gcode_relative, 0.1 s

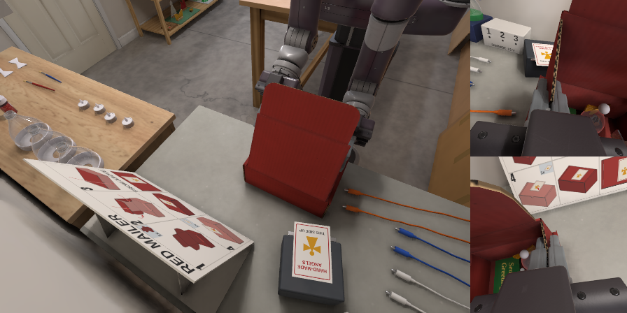R 536 -101 172, 83 -3 -55, -6 -100 -4, 7. L 532 93 131, 96 8 -25, 9 -100 3, 7. Base. Camera 906 90 615, -47 -36 -80, -52 85 -8

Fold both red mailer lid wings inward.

T1 G91 G1 X-2.2 Y-1.1 Z-3.1 A-0.7 B-1.8 C1.5 S0.0
T2 G91 G1 X-1.9 Y2.3 Z-3.3 A1.0 B-2.1 C-1.8 S0.0
